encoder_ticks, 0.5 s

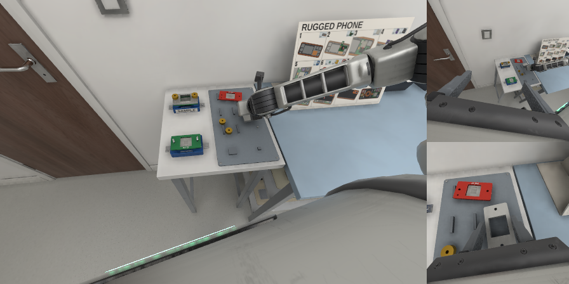R joints 90 53 -124 113 -153 62 95, 495 -287 898, 62 -22 -75, -17 -98 14, 55. L joints 39 110 32 118 -45 83 12, 259 258 1410, 71 -40 -58, -55 -83 -10, 110. Torso joints 470. Base. Head -17 56. Camera 108 -21 1331, 53 -17 -83, -30 -95 0
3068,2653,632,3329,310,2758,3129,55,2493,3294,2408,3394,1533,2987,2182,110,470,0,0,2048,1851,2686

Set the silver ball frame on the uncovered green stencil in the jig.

3121,2699,653,3441,330,2642,2931,45,2492,3295,2409,3392,1534,2987,2181,110,470,0,0,2048,1852,2686
